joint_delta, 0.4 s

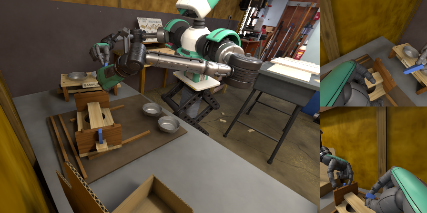R joints 82 48 -77 99 111 -19 10, 566 14 253, -2 79 -62, 82 36 44, 0, tips 16 36 125, 17 56 126, 7 45 63, -10 43 56, -22 42 51. L joints 99 60 -89 87 122 -55 23, 567 174 231, -29 -65 -70, -96 23 18, 22, tips 15 -21 124, 15 -72 126, 6 -44 74, -10 -40 66, -22 -39 60. Torso joints 239. Base. Camera 680 763 502, -43 -72 -53, -89 45 11

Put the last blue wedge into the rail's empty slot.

R709452277479198488982499t503515495i502484494m500500500r500500500l500500500 L556540438525346558513500t500500500i500500500m500500500r500500500l501500500 B500500500
